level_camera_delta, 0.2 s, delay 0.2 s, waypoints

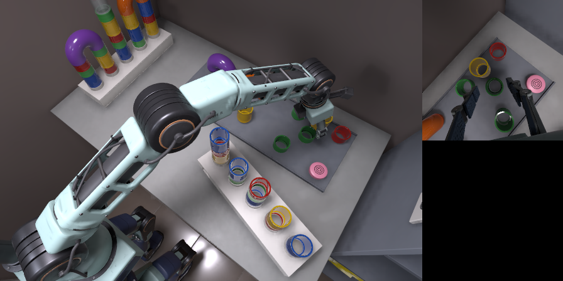R 298 714 393, 32 94 10, 32 -1 -95, 70. Base. Camera 827, -4 90 43, 100 5 0

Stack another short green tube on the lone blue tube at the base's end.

R501500500501500501500 B500500500
